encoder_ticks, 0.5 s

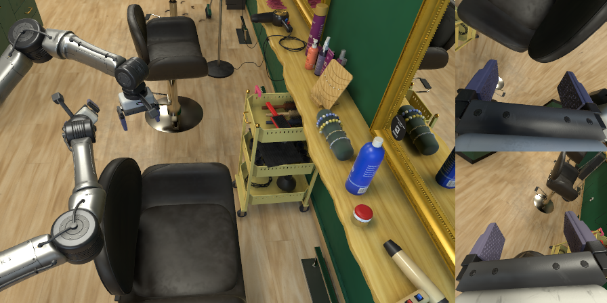R joints 88 -13 -84 84 -90 27 -37, 366 368 265, -13 92 -36, 78 32 54, 94. L joints -49 139 52 90 120 -82 -39, 555 286 285, 0 0 -100, -97 -25 0, 94. Torso joints 376. Base. Camera 604 -590 1008, 19 68 -71, 97 -23 5
3049,1895,1090,3001,1020,2355,1621,94,1489,3634,2638,3071,3415,1110,1608,94,376,0,0,2048

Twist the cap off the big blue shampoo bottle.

2971,1916,1148,3035,1010,2220,1407,94,1460,3648,2678,3037,3405,1086,1357,94,376,0,0,2048
